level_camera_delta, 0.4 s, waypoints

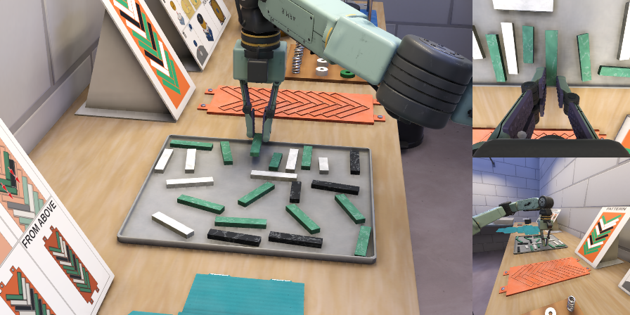R 43 538 1150, 0 100 0, -99 0 13, 14. Base. Camera 586, 0 46 89, 100 -1 0

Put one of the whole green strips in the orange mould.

R544489539502426496486
